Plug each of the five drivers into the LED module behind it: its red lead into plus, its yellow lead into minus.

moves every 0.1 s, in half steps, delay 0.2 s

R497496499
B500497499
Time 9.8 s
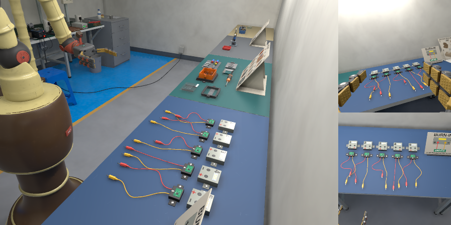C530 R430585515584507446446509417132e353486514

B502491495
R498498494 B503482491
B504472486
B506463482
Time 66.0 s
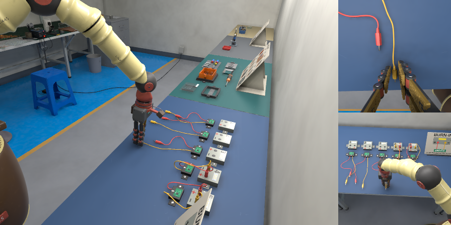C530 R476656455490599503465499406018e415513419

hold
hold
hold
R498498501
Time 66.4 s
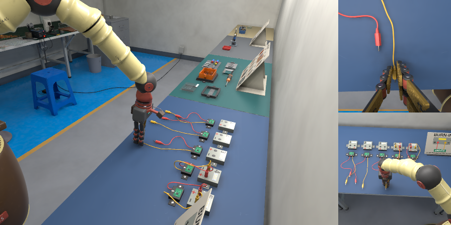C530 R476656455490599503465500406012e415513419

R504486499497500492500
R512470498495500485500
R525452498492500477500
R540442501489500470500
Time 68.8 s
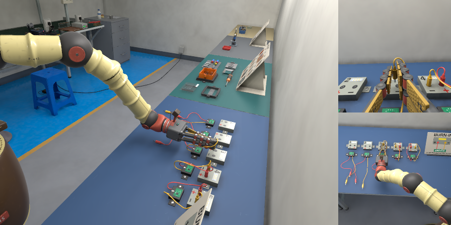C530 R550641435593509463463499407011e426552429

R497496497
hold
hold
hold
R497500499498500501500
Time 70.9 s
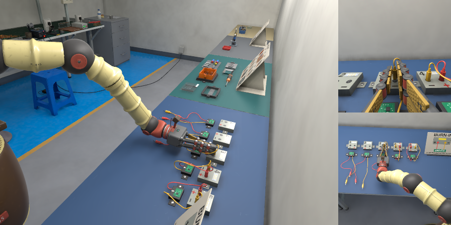C530 R550646433593509463463498407011e428558428

R492518496
R490524497502500506500
R490526497
hold
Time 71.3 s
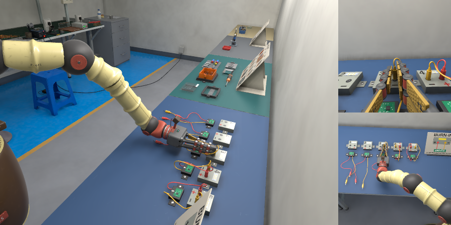C530 R550647433592510463463499407011e428558428

R492518496
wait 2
R495508498499500504500
R499498496498500501510
R499496498500500500509
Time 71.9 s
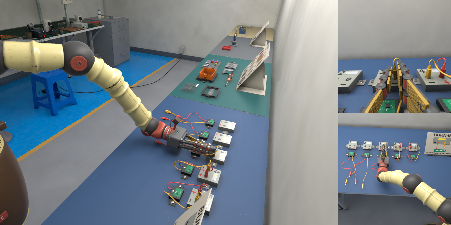C530 R550648433592510463463498407011e428559428

hold
hold
hold
R497494497
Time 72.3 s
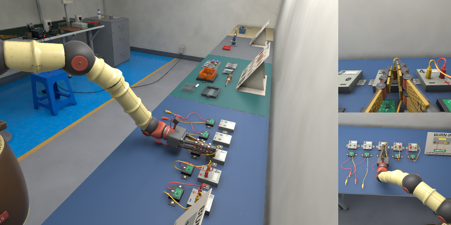C530 R550648433592510463463498407011e428559428

hold
hold
R496494499
R491488503504500505500
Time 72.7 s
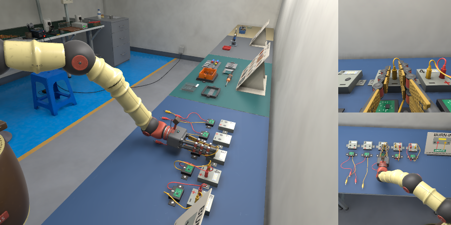C530 R550648433592510463463498407020e428558428

R483480506508502512500
R474468509511502519500
R462464511512504528500
R455454516514504535500
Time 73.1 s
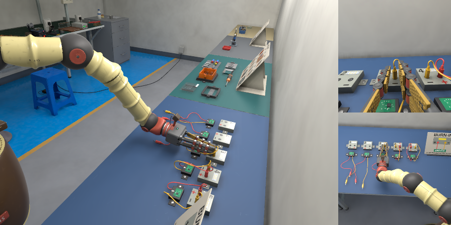C530 R549646434592515463463499407020e427554428

R450450520518504540500
R448448520520506544500
R446452521520506544500
R448456527520506544500
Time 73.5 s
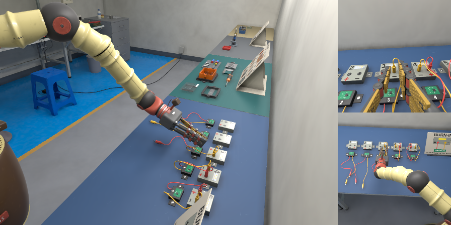C530 R538637438582544464460500408020e419532427

R447466531520506544500
R446478540521506543500
R446490544521506543500
R449500548521504543500
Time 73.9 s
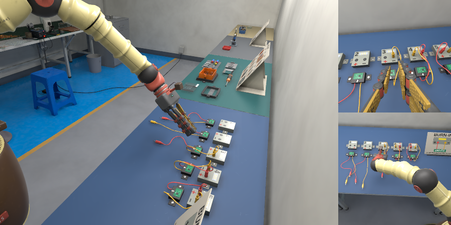C530 R527629443562572470457499410020e413515424

R451510549524504545500
R451522547524504545500
R450532545523504543500
R451544541523504543500
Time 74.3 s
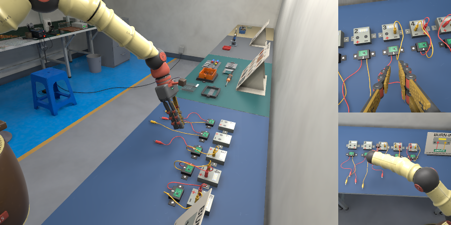C530 R516631454535592481453500412020e413512423

R453550535523504543500
R460550525523504536500
R467544516519504529500
R475532509514502521500
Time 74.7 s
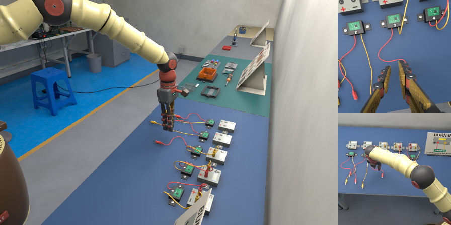C530 R507641462505600496451499413020e419520423

R482522504509500514500
R488510502507500508500
R494502500
hold
